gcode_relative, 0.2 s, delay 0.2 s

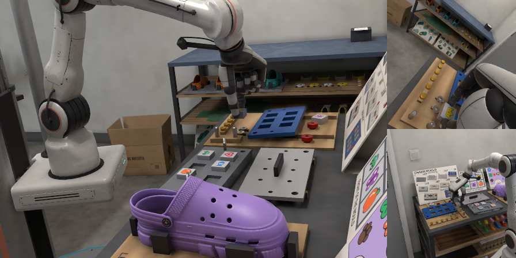R 572 -81 900, 0 1 -100, 39 92 1, 15, tips 22 41 176, 22 90 178, 10 64 89, -14 60 80, -31 60 72. Base. Camera 481 -1199 1224, -3 95 -31, 99 0 -11

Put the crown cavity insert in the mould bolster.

G91 G1 X-16.1 Y-46.1 Z-0.1 A-0.2 B0.2 C-0.4 S0.2
M100 (thumb) -0.9 -1.9 0.9
M100 (index) -0.4 1.3 0.4
